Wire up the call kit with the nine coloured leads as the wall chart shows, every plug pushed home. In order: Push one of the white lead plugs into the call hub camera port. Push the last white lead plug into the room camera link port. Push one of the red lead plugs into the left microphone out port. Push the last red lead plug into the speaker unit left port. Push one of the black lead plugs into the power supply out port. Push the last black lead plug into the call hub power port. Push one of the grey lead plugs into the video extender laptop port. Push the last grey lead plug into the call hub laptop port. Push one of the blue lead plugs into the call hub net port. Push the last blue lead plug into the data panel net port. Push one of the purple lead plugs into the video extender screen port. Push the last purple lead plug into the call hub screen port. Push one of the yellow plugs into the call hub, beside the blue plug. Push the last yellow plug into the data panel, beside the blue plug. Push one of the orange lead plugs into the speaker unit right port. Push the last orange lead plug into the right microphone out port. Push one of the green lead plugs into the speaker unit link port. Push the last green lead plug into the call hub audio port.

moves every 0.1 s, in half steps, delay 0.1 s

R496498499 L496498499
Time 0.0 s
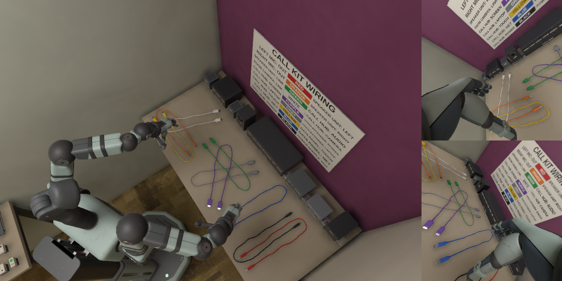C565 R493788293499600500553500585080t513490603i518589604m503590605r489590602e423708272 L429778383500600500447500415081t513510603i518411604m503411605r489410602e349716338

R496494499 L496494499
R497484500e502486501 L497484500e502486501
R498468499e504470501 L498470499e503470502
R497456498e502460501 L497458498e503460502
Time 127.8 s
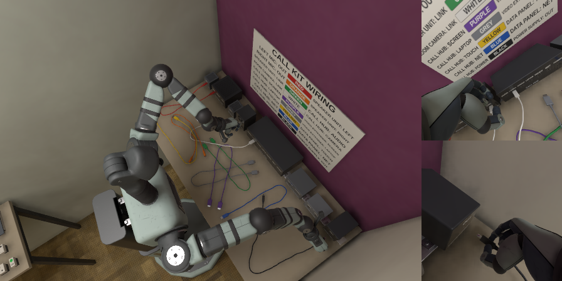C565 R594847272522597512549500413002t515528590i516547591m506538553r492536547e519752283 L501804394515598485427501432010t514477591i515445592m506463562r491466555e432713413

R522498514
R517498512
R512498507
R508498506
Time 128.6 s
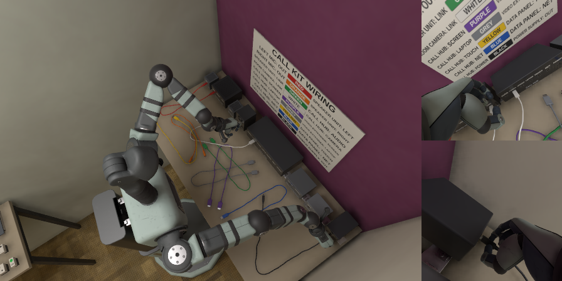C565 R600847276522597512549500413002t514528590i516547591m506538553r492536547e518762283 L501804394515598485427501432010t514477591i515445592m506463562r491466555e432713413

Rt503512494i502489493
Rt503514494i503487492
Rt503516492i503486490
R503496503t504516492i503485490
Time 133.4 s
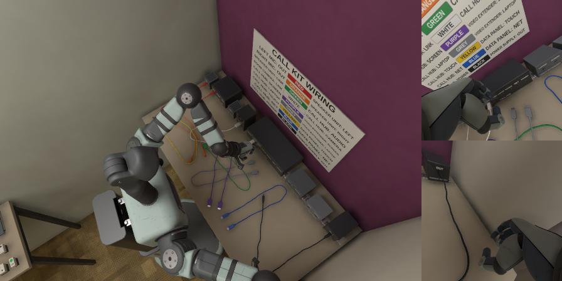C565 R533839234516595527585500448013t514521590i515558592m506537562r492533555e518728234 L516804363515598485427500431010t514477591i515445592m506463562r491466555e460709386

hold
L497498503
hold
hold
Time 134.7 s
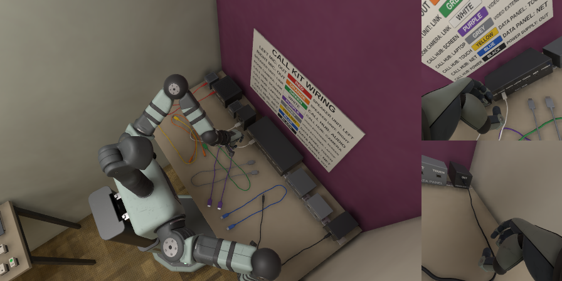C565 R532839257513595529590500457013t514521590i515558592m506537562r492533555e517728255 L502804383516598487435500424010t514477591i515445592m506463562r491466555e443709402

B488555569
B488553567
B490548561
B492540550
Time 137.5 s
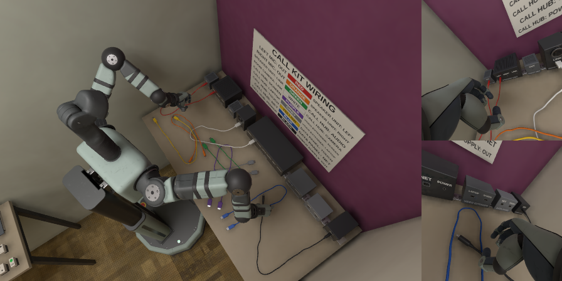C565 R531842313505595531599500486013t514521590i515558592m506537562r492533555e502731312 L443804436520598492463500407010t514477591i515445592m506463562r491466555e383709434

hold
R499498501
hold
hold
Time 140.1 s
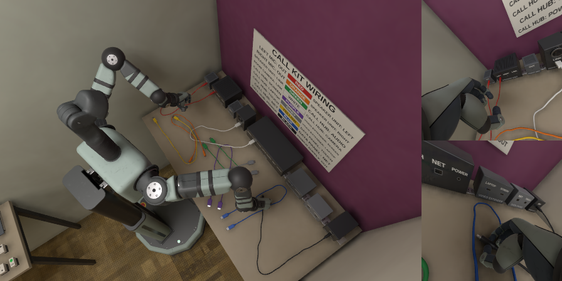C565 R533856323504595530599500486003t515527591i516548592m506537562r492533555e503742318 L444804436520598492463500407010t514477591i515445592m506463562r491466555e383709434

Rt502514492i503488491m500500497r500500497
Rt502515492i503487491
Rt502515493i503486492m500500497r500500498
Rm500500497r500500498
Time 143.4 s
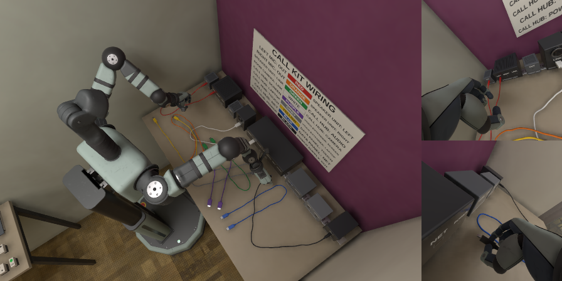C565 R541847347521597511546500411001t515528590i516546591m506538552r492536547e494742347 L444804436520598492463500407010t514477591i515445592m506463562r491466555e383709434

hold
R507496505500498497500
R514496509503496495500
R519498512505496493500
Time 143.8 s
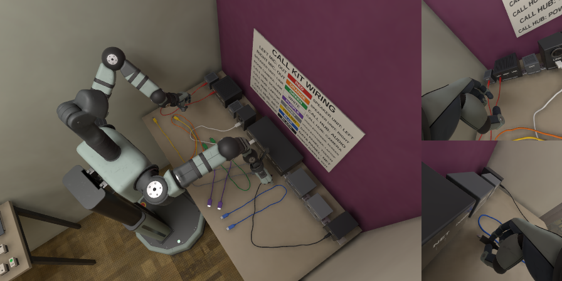C565 R542847348522597511547500412001t515528590i516546591m506538552r492536547e494742347 L444804436520598492463500407010t514477591i515445592m506463562r491466555e383709434

R522498513506496492500
R520498514505496493500
R519496512503496495500
R515496511502498496500
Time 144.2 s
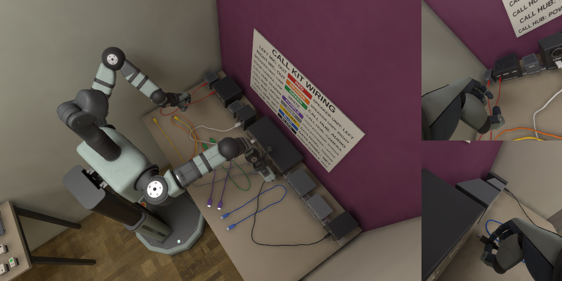C565 R547847351526595516549500413001t515528590i516546591m506538552r492536547e494744347 L444804436520598492463500407010t514477591i515445592m506463562r491466555e383709434

R511498509
R508498506
R507498505
R504496504
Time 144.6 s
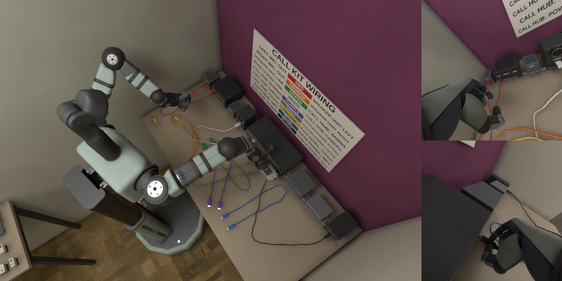C565 R550847353528595516550500413001t514528590i516547591m506538552r492536547e493745348 L443804436520598492463500407010t514477591i515445592m506463562r491466555e383709434

hold
hold
R501498504
hold
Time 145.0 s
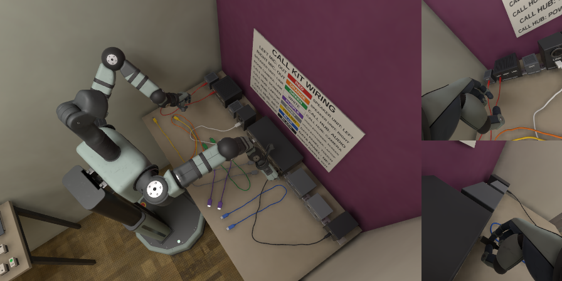C565 R550847353528595516550500413001t513529590i516547591m506538552r492536547e493746348 L443804436520598492463500407010t514477591i515445592m506463562r491466555e383709434

hold
hold
R504496507t504516492i503485490r500501500
R505496509
R508496512
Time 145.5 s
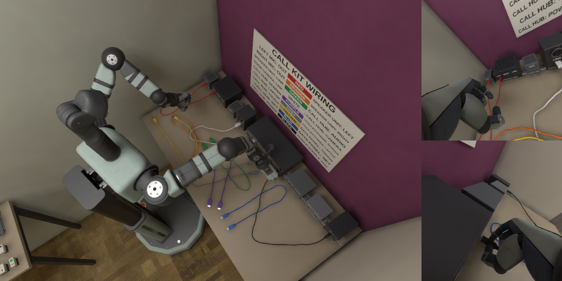C565 R550847353527595516549500413001t513529590i516547591m506538552r492536547e493746349 L443804436520598492463500407010t514477591i515445592m506463562r491466555e383709434

R509496513
R509494516
R512494519
R513496521
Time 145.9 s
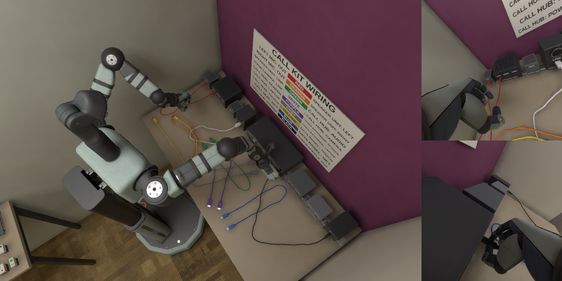C565 R551847354527595515549500413000t513529589i516547591m506538552r492537547e493747349 L443804435520598492463500407010t514477591i515445592m506463562r491466555e383709434

R513496521
R512494519
R511494522
hold
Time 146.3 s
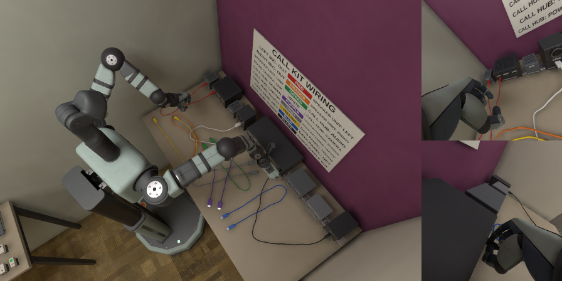C565 R552847355527595515549500413000t512530589i516547592m506538552r492537547e492748350 L443804435520598492463500407010t514477591i515445592m506463562r491466555e383709434

hold
hold
R508494515501498501500t503507496i502491495
R504492510500498503500t501500500i500499500
R501492507500498503500t500499500i499500500
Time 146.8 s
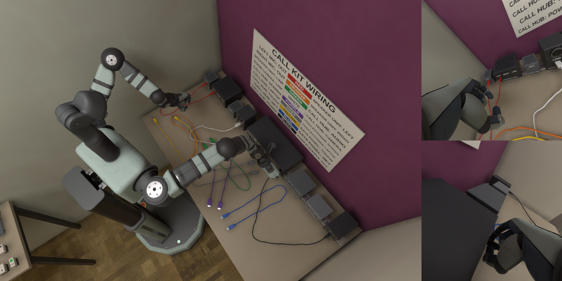C565 R552847355526595515549500413000t511530589i516548592m506538552r492537547e492748350 L443804435520598492463500407010t514477591i515445592m506463562r491466555e383709434

R496494504498498504500i499500499
R492496499t500498500i500499499
R492496499498500504500t500498500i501499499
R492492499498500504500t500495501i500503499m500500501
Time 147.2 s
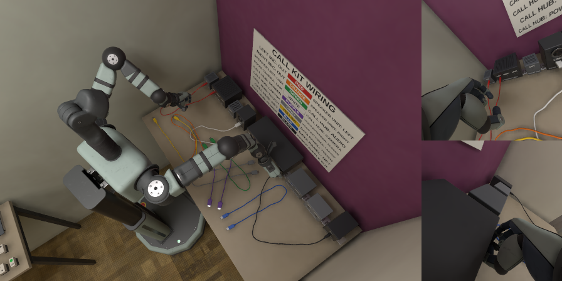C565 R552846356524596514550500413003t511529589i515551593m506538552r492537547e492747350 L444804436520598492463500407010t514477591i515445592m506463562r491466555e383709434

R490486498497500503500t501495501i499505498m500499505r500499504
R484474491t502497501i499505498m500499507
R474460483t502498501i499502500m499499507r500499504
R458448471t502499501m499500505r500499504
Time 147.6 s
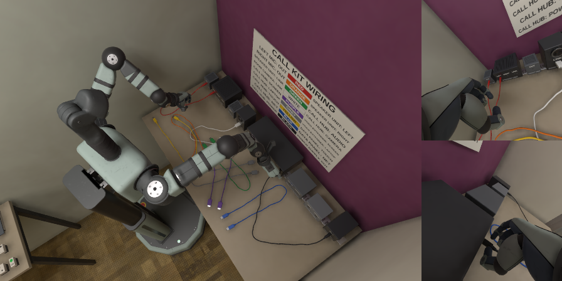C565 R550842355522597513550500413009t513524590i514556591m506536558r492535550e492744349 L444804436520598492463500407010t514477591i515445592m506463562r491466555e383709434

R446444463i500499501r500499504
R450454464m500500502r500499504
R462468475
R480484486
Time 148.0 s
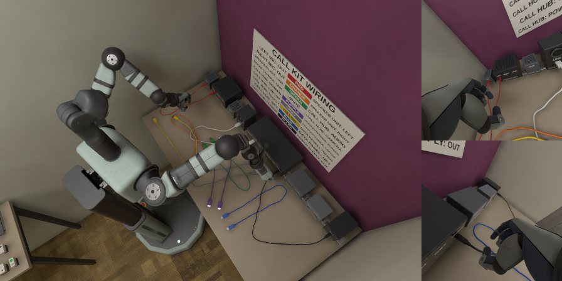C565 R540832348522597513550500413010t514523591i514556592m505536562r492534555e493729343 L443804436520598492463500407010t514477591i515445592m506463562r491466555e383709434

R493494495
hold
hold
hold
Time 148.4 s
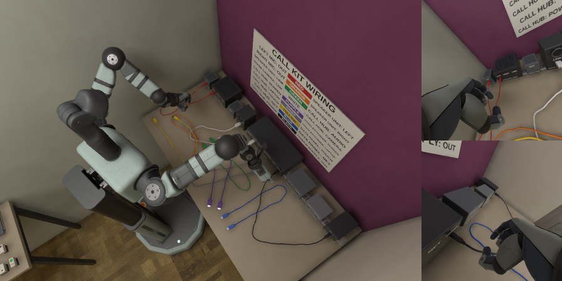C565 R538831347522597513550500413010t514523591i514556592m505536562r492534556e493727342 L444804436520598492463500407010t514477591i515445592m506463562r491466555e383709434

Rt500498503i499503504
Rt500489511i498513512
Rt500476514i498526513
Rt501472510i500526508
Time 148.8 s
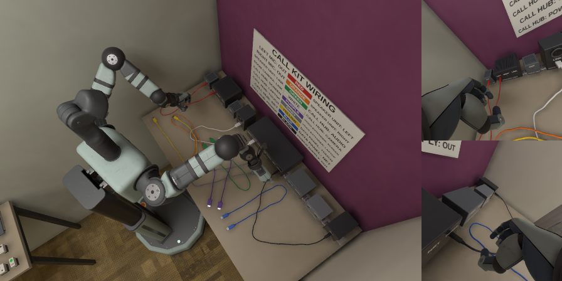C565 R538831347522597513550500413020t514517598i513564601m505536562r492534556e493727342 L443804436520598492463500407010t514477591i515445592m506463562r491466555e383709434

Rt499477503i501519500
hold
Rt498494499
R497498500
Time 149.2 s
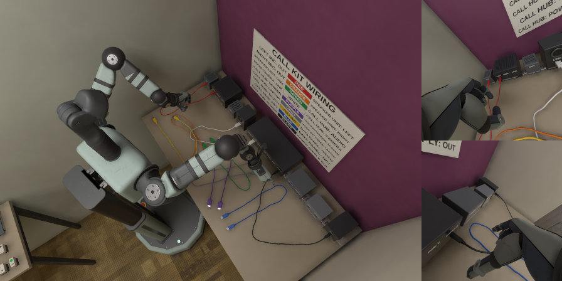C565 R538831347522597513550500413058t514491604i513588604m505536562r492534556e493727342 L444804436520598492463500407010t514477591i515445592m506463562r491466555e383709434

hold
R494500500500502500500t500504502i500498501
R483504505502506496500t500507501i500494501
R467508514505514490500t500510501i500491501
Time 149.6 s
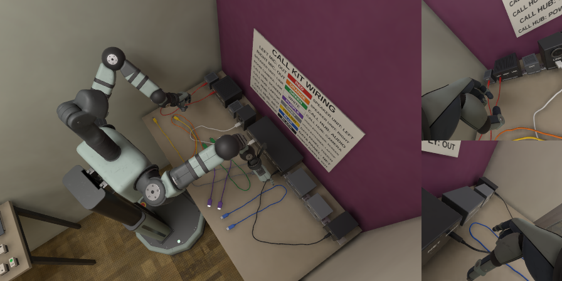C565 R538831347523597513549500413057t513492604i513587604m505536562r492534556e493727342 L444804436520598492463500407010t514477591i515445592m506463562r491466555e383709434

R443514524505524485500t500510500i500490500
R425522530507534481500t500511500i500490500
R417524533508536476500t500511500i500490500
R423524531507534478500t500511500i500489500
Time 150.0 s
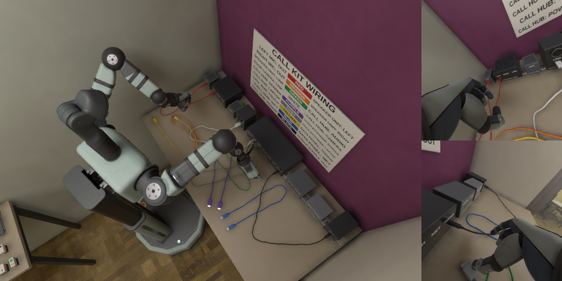C565 R526835352537592512531500405038t513504604i513574605m505536562r492534556e490731350 L444804436520598492463500407010t514477591i515445592m506463562r491466555e383709434

R441518523504528483500t500511500i500489500
R462512515503518489500t500507500r500500499e474522534
R481506506t500498500i499500500r500499500e482510522
Rt500499500i500499500
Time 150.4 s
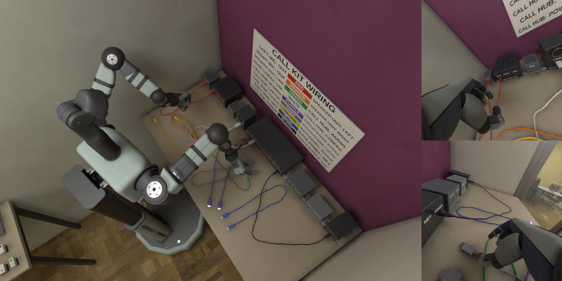C565 R515839357549587507514500401021t513515605i513563605m505536562r492534555e483739360 L443804436520598492463500407010t514477591i515445592m506463562r491466555e383709434

hold
Rt500513498i501487498m500500499r500501499
Rt500502500i500499500m500501500r500501500
Rt500501500
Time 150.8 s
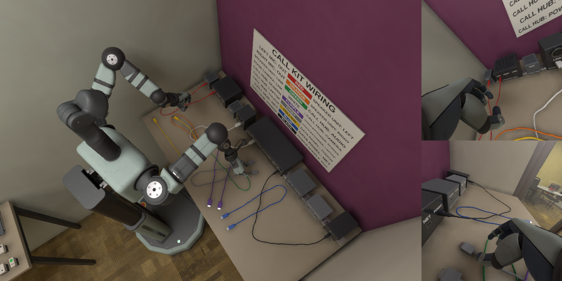C565 R515838357549587507514500401016t513519604i513557605m505536562r492534555e483739361 L443804436520598492463500407010t514477591i515445592m506463562r491466555e383709434

R507506499m500500501
R520520498500496500500
R528536499499494499500
R534548499500492497500
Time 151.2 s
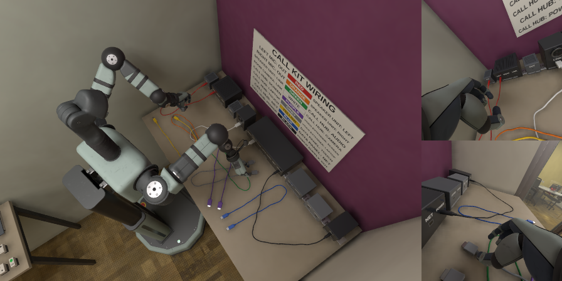C565 R518842357549587508516500401020t513517604i513562605m505537562r492534555e483741361 L443804436520598492463500407010t514477591i515445592m506463562r491466555e383709434

R524548500
R511538498500496500500
R501524499
R499512499
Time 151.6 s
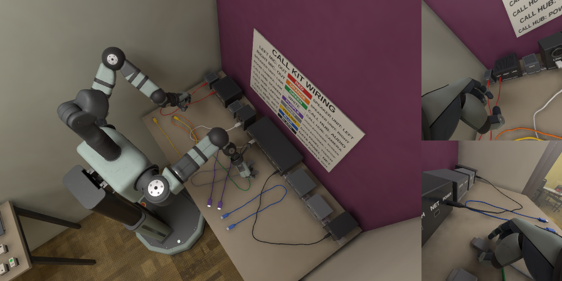C565 R523851357549587509519499402020t513517604i513562605m505536563r492534555e483751362 L444804436520598492463500407010t514477591i515445592m506463562r491466555e383709434

R496506498
hold
hold
Ri499500500
R497500500t499504500i499497500
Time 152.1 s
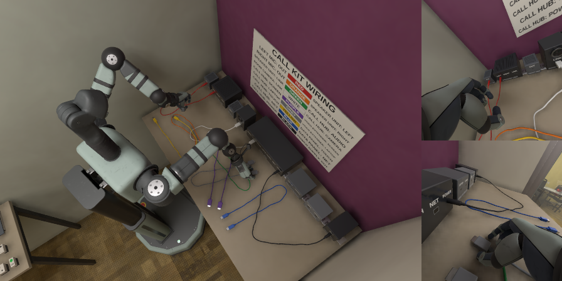C565 R523852357549586509520499402020t513517604i513562605m505536563r492534555e483752362 L443804436520598492463500407010t514477591i515445592m506463562r491466555e383709434

R497498500t499505500i499496500
Ri500495500
R499498499t500504500i500495500
Rt500504500i500495500
Rt500504500i500495500
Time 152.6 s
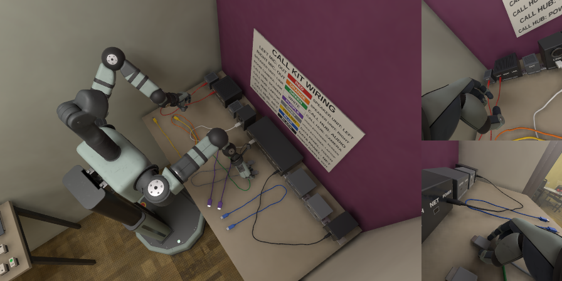C565 R523852357549587509520499402013t513521604i513558605m505536562r492534555e483752362 L443804436520598492463500407010t514477591i515445592m506463562r491466555e383709434

Rt500504500i500494500
Rt500499500i500498500
Rt501510497i502489496m500500499r500500499
Rt502521492i503479491m500500497r500500497
